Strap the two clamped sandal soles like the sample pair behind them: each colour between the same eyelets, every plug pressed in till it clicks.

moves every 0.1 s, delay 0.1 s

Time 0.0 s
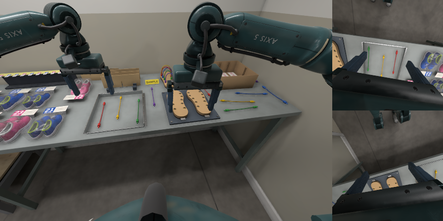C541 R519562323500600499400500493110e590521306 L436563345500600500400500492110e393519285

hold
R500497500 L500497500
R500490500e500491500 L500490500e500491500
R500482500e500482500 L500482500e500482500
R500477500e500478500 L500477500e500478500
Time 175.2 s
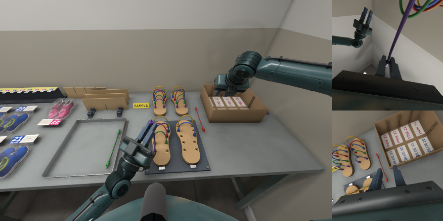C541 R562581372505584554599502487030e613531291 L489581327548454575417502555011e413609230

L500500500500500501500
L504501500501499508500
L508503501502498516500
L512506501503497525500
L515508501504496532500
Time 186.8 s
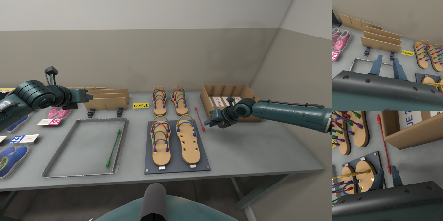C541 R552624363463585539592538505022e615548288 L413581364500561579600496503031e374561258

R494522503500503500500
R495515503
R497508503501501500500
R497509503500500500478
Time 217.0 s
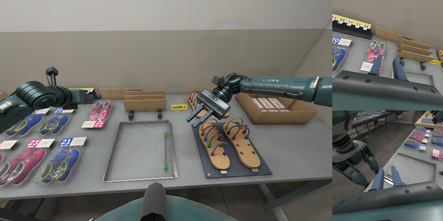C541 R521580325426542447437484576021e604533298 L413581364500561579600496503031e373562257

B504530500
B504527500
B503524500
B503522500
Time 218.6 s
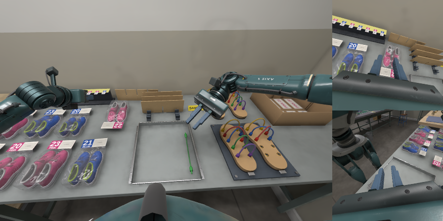C541 R521583325434549443428482567021e601533301 L413581364500561579600496503031e375562257

R504547495514466486500e456501523
R505555494513465485500e451504522
R505558494510470487500e457511516
R506555494507477489500
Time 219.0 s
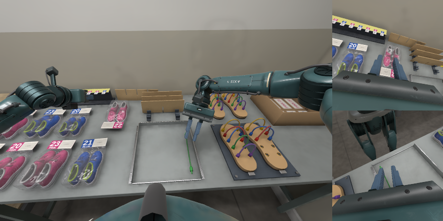C541 R523606322483572433402492516021e579535312 L413581364500561579600496503031e375562257

R504543494505487493500
R502530495503495497500
R501515498501499499500
hold
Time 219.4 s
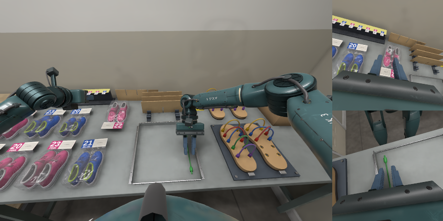C541 R525624320501577436400500498021e572542313 L413582364500561579600496503031e375562257

hold
hold
hold
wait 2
R501503487
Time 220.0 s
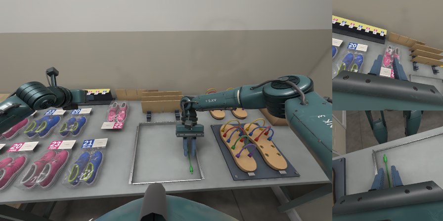C541 R525624320501577436400500498021e572542313 L413582364500561579600496503031e375562257

R503507475
R504514473e511499497
R503518478500501500500
R502515488
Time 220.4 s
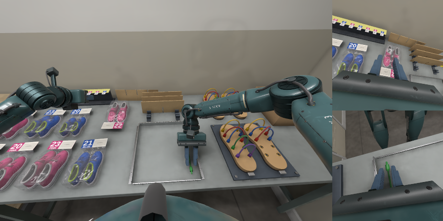C541 R526629309501577436400500499021e577543312 L413582364500561579600496503031e375562257

R501510496
hold
hold
R500502500500500500479
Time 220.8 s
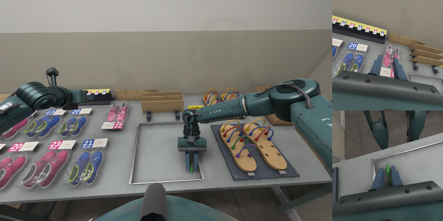C541 R527631309501577436400500499021e577544312 L413582364500561579600496503031e375562257

hold
hold
hold
hold
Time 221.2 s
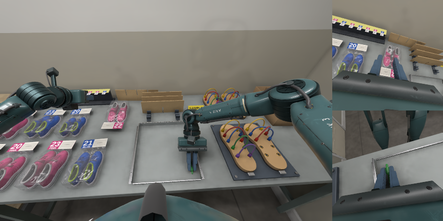C541 R527631309501576436400501499011e577544312 L413582364500561579600496503031e375562257

hold
hold
R499489500501500501500
R498475501502499502500
R497458503505497504500
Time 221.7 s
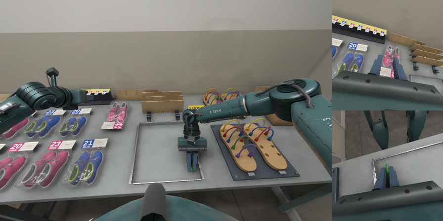C541 R526628308500577436400500499011e579541312 L413582364500561579600496503031e375562257

R494447503510495507500e520461492
R487442505519493510500e520452488
R479443506527491511500e518450484
R471450506534493507500e504449485
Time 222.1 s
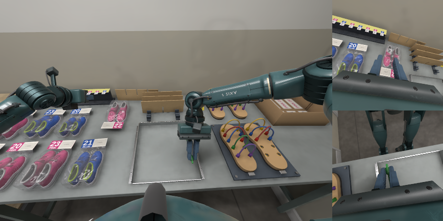C541 R522605310495589455401489489011e587521307 L413581364500561579600496503031e375562257

R465460504537496503500e486448488
R461472501535501500500
R463481500531506499500
R470489499523508499500
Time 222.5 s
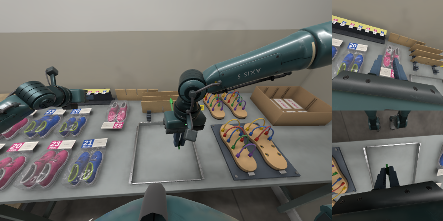C541 R507589312493600507402495480011e575499303 L413581364500561579600496503031e375562258

R478494499515507500500
R488498500508504500500
hold
R500500500
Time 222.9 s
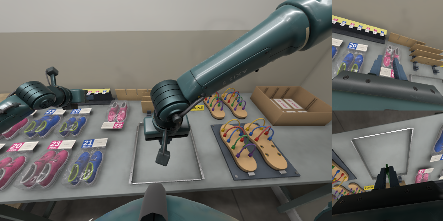C541 R499586312495596528401499487011e565494301 L413581364500561579600496503031e375562258

hold
hold
B500499500
B500495500
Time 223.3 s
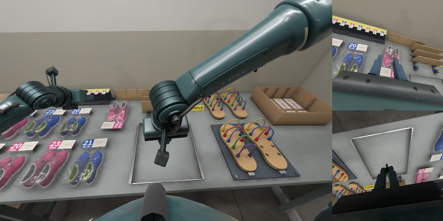C541 R499586312495596528401499487011e565494301 L413581364500561579600496503031e375562257

B499488500
B498481500
B498475500
B498471500
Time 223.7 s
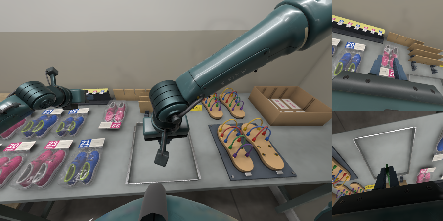C541 R499586312495596528401499488011e566494301 L413581364500561579600496503031e376562258

B498469500
B497467500
B497466500
B497468500
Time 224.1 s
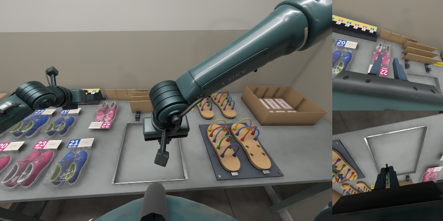C541 R499587312495596528401499488011e567494301 L413581364500561579600496503031e377562257

B498471500
B498474500
B498479500
B499485500
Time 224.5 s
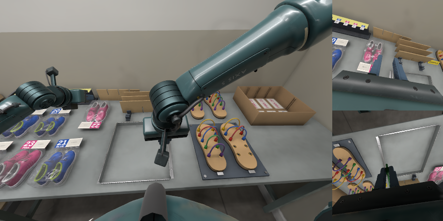C541 R499587312495596528401499488011e566494301 L413581364500561579600496503031e376562257

B500491500
hold
hold
B499499500
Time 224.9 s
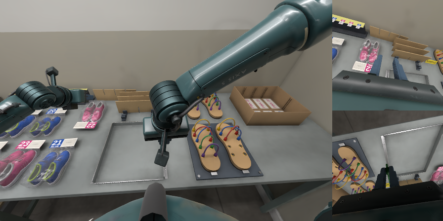C541 R499587312495596528401499488011e564494301 L413581364500561579600496503031e375562257

B499497500
B500496500
B500495500
B500494500
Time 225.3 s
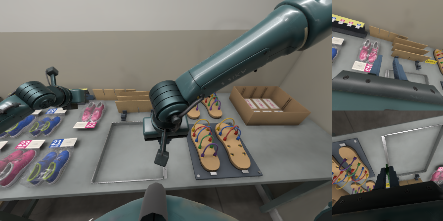C541 R499586312495596528401499488011e565494301 L413581364500561579600496503031e375562257

B499493500
B499493500
B499492500
B500491500
